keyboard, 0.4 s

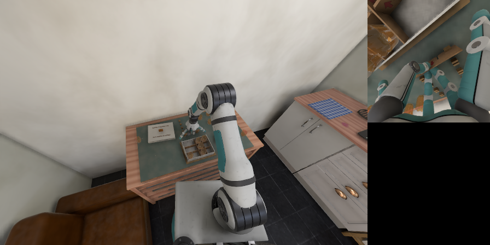R 65 849 600, -2 100 7, -30 -7 95, 1, tips 0 -7 146, 108 -35 133, 5 7 148, -7 7 148, -108 -35 134. Base. Camera 899, 0 77 64, 100 0 0

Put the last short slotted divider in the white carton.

> r7 x1 index -8 2 6 little 7 2 5
